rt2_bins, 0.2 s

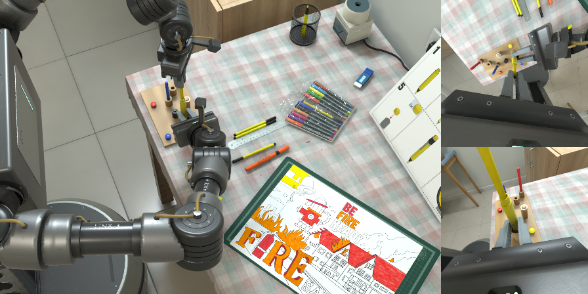R 483 109 831, -17 85 -50, 98 20 0, 15. L 480 117 967, 0 0 -100, -45 -89 0, 7. Base. Camera 398 -760 2107, 10 51 -86, 98 -20 0

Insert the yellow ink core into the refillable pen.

0 128 128 128 128 128 128 255 128 128 101 128 128 128 255 128 128 128
